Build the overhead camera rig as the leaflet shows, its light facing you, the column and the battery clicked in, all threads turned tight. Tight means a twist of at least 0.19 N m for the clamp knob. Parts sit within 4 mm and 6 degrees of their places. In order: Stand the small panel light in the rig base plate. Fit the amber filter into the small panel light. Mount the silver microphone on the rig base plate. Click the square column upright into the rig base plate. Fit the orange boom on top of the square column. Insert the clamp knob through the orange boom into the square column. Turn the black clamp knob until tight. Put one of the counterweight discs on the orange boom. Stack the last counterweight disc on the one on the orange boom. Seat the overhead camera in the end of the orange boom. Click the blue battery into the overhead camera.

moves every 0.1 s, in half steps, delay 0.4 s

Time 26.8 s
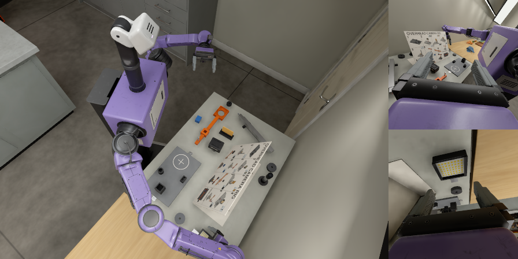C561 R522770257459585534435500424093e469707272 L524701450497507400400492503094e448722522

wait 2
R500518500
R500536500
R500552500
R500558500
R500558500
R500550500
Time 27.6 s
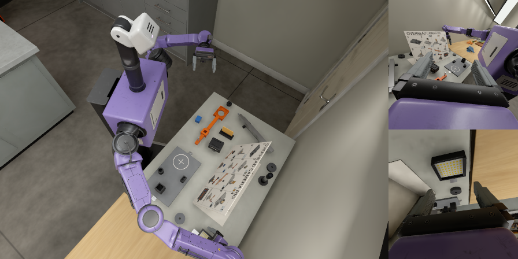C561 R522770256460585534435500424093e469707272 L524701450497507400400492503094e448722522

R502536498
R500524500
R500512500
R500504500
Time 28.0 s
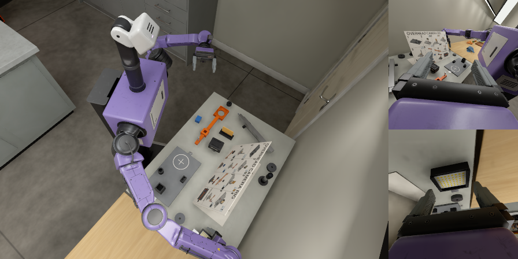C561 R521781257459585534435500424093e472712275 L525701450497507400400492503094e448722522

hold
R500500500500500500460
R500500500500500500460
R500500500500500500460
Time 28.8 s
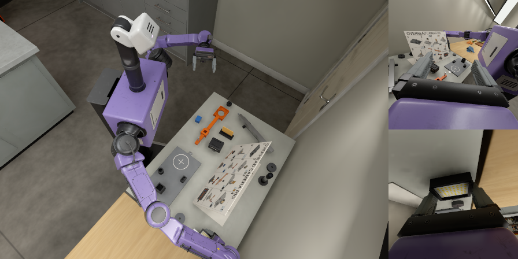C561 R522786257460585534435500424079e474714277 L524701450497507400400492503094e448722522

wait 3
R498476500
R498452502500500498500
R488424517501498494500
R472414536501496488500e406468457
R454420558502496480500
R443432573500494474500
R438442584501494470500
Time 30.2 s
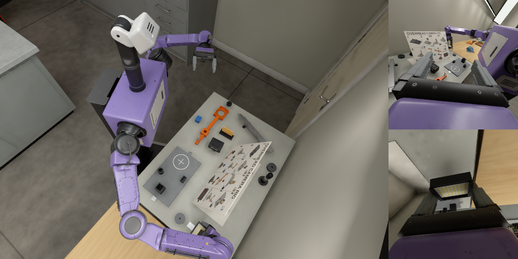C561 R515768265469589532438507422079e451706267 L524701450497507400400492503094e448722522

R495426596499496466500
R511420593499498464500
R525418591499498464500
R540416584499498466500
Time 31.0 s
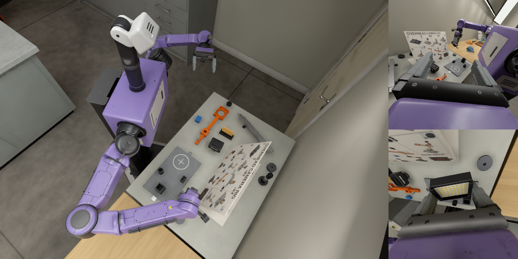C561 R506743299507595529452529418079e419687269 L524701450497507400400492503094e448722522

R593424531491486487500
R596428523489486489500e631516500
R599432517487486491500e630500510
R601434512487486493500e622484522 Le502502500
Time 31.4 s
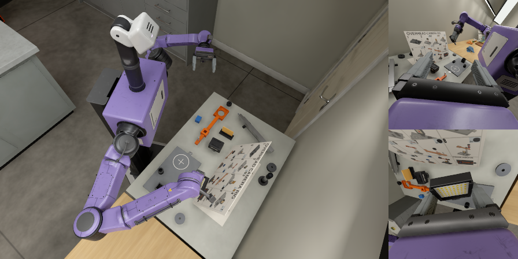C561 R517728312523594527460534415079e427691266 L524701450497507400400492503094e448722522

R600440506486484497500
R590446501488486499500
R574458499490488499500
R553470497492492497500
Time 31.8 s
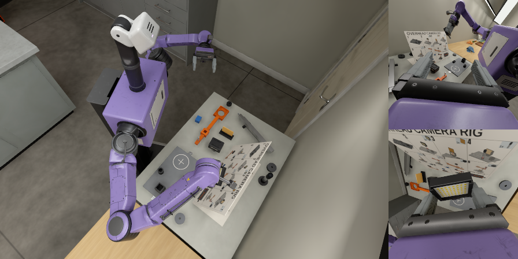C561 R534715317527594523471530409079e452695266 L525701450497507400400492502094e448722522

R532480497496494498500
R516490496
hold
hold
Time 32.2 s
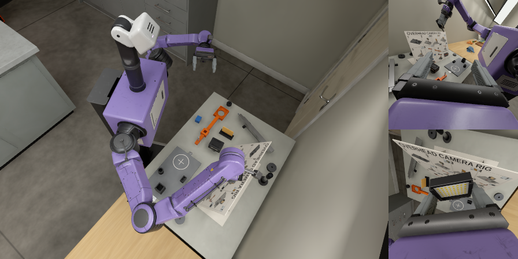C561 R552704318526595518480524405079e471690272 L525701450497507400400492502094e448722522

hold
hold
hold
B500500496
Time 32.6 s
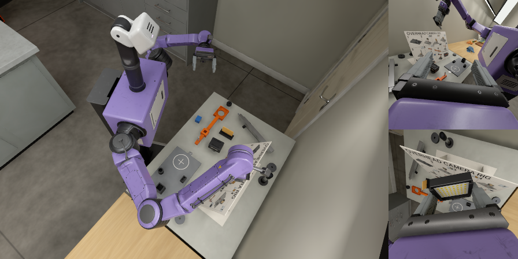C561 R556702317526595517482522404079e475687274 L524701450497507400400492503094e448722522

B500500490
B500500483
B500500476
B500500468
R498498498 L500500498 B500500461
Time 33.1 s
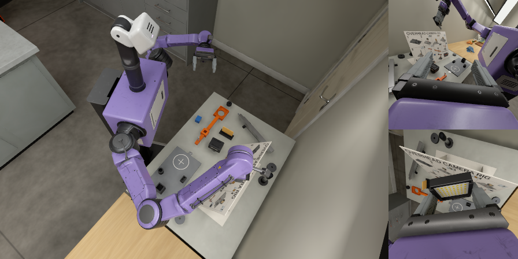C561 R556702317526595517482522404079e474688274 L525701450496507400400492503094e448722522

B500500456
B500500450
R498500500 B500500444
B500500439
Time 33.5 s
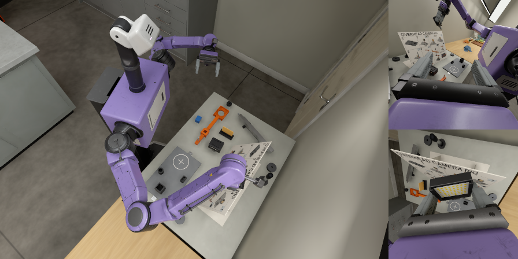C561 R549702308528595515474522406079e465688272 L528701443488507401401492511094e456722521

B500500434
L498498498 B500500430
R498498500 B500500426
B500500423
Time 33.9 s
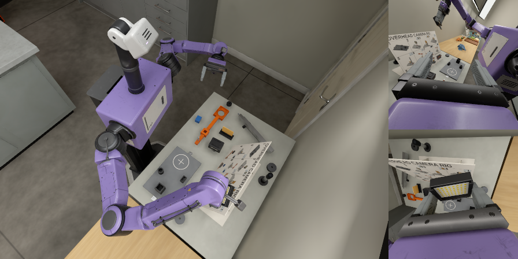C561 R535702294529595511462522410079e446687269 L533701430476507403403492524094e474722517

R498498500 L500500500 B500500419
B500500417
B500500416
R498500500 B500500415
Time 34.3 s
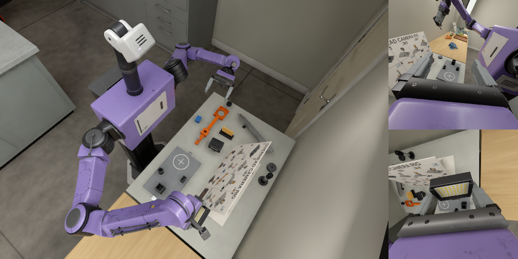C561 R507702273531595504442522422079e418688270 L537701406454507412411492546094e497722507

B500500414
B500500414
B500500415
B500500416
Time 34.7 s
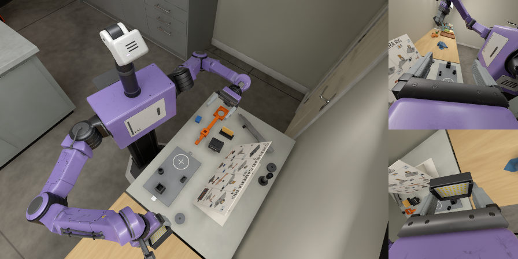C561 R473702260531595496425522438079e387688278 L535701382433507426425492566094e520722489

B500500418
R500498502500502502500 B500500420
B500500424
B500500427
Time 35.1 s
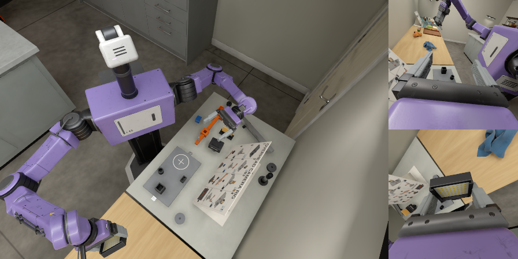C561 R436702255529595488411522459079e357688295 L527701357417507445445492583094e540722465

B500500432
R502498500 B500500436
B500500442
B500500447
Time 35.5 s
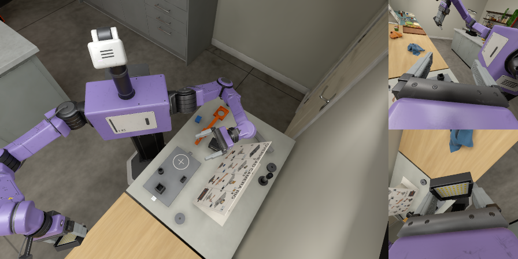C561 R402702260525595482404521482079e334687317 L514701338406507466465492594094e552722439

L502500502 B500500453
B500500459
B500500466
R502500500 B500500472
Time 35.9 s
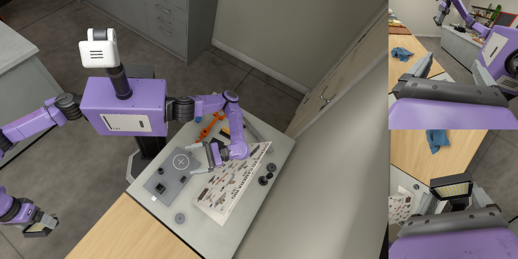C561 R376702268521595478402521500079e320687338 L501701324402507484483492598094e557722416

B500500479
R502500500500498500500 L502500500 B500499486
R502498498 B500499494
hold
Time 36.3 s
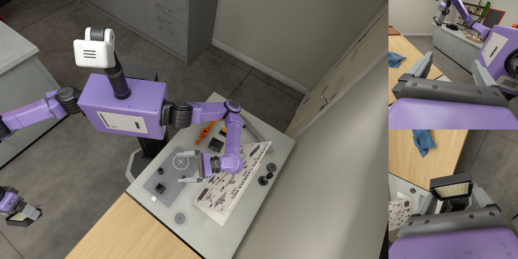C561 R361702276518595475403521511079e313687353 L491701318400507495495492600094e558722401

R502498500
hold
hold
hold
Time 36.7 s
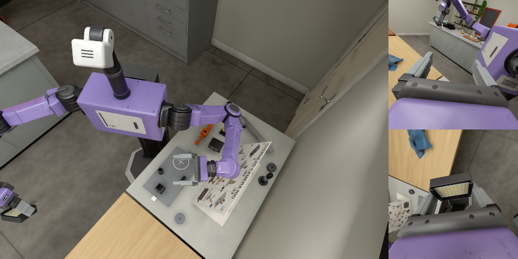C561 R357702279518595475403522514079e311687359 L488701316400507499498492600094e558722395

B499500501
B492500509
B482500522
R505496507 B470499536
R507492511 L507498513 B460498546
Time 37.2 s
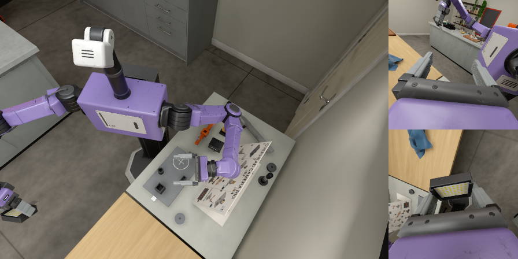C561 R357702279518595475403521514079e311687358 L489701316400507499498492600094e557722396

R507492511 B451498556
L503498508 B444497564
B440496571
R498500502 B438496575
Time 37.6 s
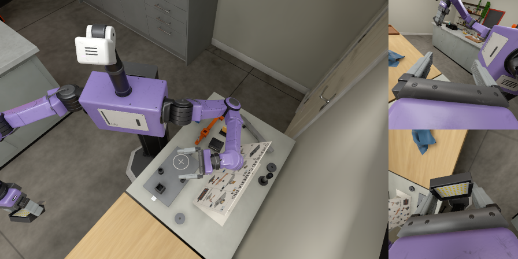C561 R366703279519595477403522508079e315687357 L495701325401507493492492599094e559722410

B438496573
B441496571
B446497567
B452497558
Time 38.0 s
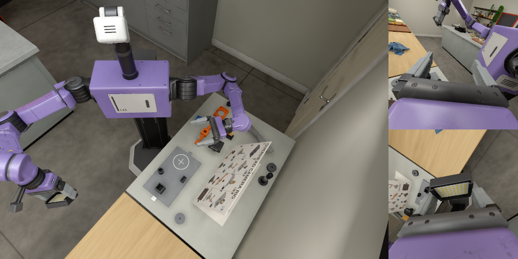C561 R390702291523595480403521492079e328687358 L509701356403507477476492597094e557722456

B460498547
B471499535
R499502494 L499500494 B482499520
R499502492 B493499509
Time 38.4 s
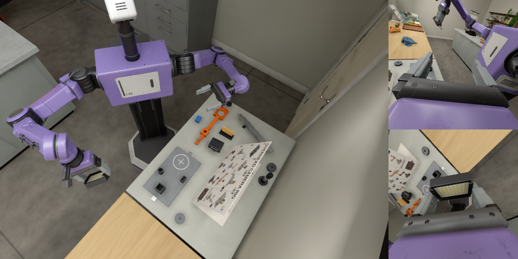C561 R420702312527595485408521468079e342687361 L520701405412507454453493588094e544722506

R497504492 L499502490
hold
L500500496
hold
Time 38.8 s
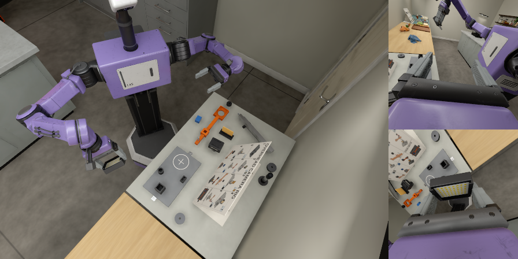C561 R431701324528595488412521458079e348687364 L520701427417507444444493582094e534722531

hold
hold
hold
hold
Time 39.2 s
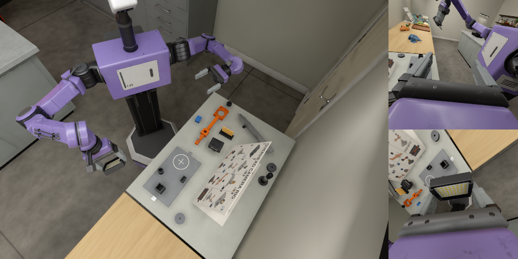C561 R431702323528595489412522459079e348687364 L520701426417507444444492582094e534722531

hold
hold
R502502504498500500500 B500500500
R511518509492502501500
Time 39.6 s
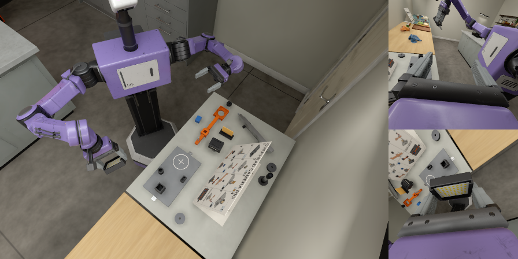C561 R431702324528595489412521458079e348687364 L520701427417507444444492582094e534722531

R525542514482504502500
R544566522471504505500
R558582526463504505500
R569588519462502502500
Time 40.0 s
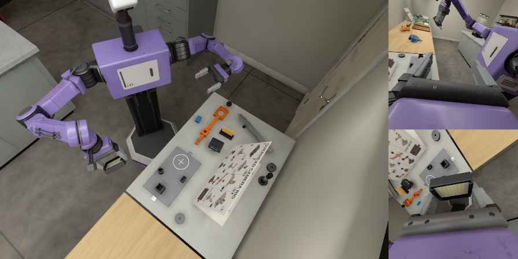C561 R431702324529595488412521458079e348687364 L520701427417507444444492582094e534722531

R575588509460498500500
R583584496460494496500
R591578491462490494500e552550483
R597574495465484491500
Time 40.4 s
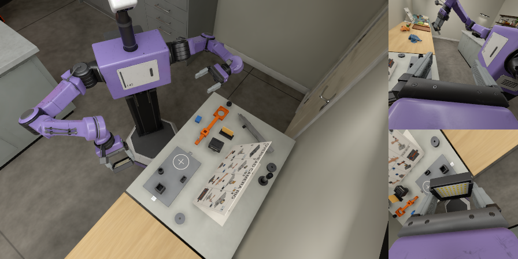C561 R436711326526593476410514458079e348692364 L520701426417507444444492582094e534722531

R602570506467480489500
R603566514469474485500
R605562516471472483500
R605560512475468484500
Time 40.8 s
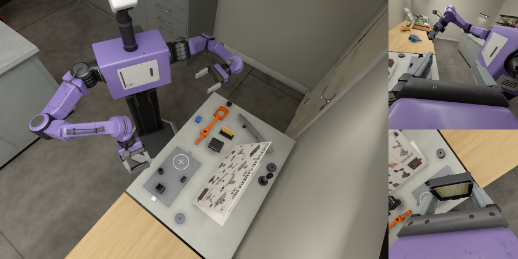C561 R453729327528583451411502454079e355699361 L520701427417507444444492582094e534722531

R606558504479466484500e547560509
R605558498484466482500e545564514
R595560493488468483500
R571564493491474487500
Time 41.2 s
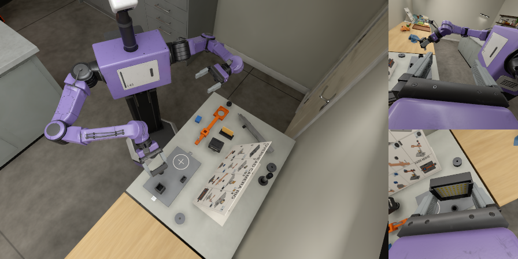C561 R472742329543569441419499441079e365710360 L520701427417507444444492582094e534722531

R545562494493484491500
R520552496496492496500
R506538497
R498520498
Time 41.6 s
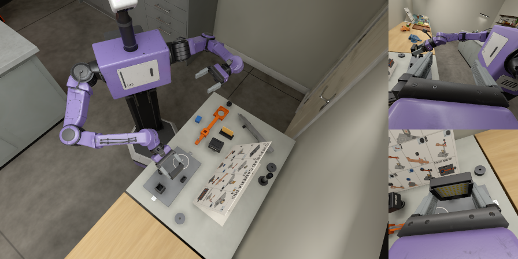C561 R492753330561557445434500425079e374721362 L520701426417507444444492582094e534722531

hold
hold
hold
hold
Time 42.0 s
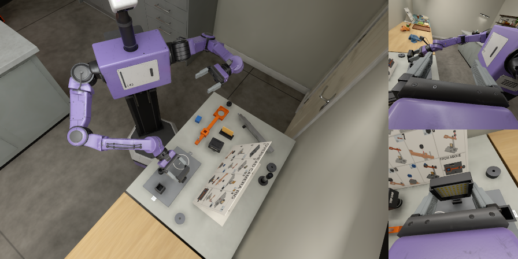C561 R498763330568553449440501420079e377727364 L520701427417507444444492582094e534722531

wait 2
R500500498498500500500
R502502498
R504504498
R506504499
R504506498500502500500
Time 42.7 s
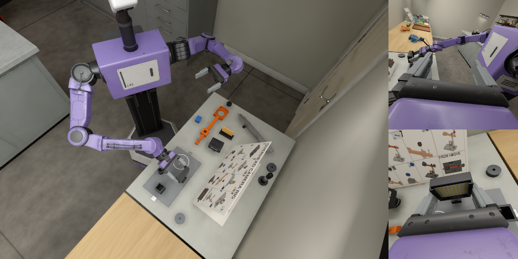C561 R498764329568553449439500420079e377727365 L520701427417507444444492582094e534722531

R502508500
R500510500
R500512500
R500512500
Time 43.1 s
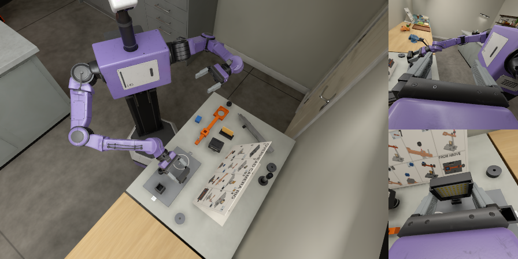C561 R499764329568553448439500420079e378727365 L520701427417507444444492582094e534722531

R500512500
R500512500
R500510500
R500510500
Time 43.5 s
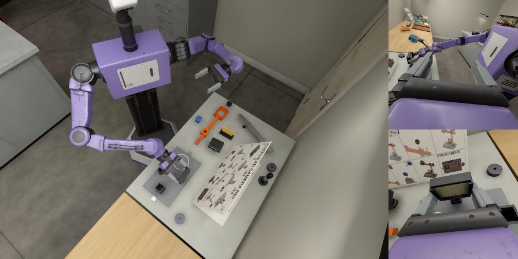C561 R499767329567553448439500421079e379728365 L520701427417507444444492582094e534722531

R500512500
R500512500
R500512500
R500512500
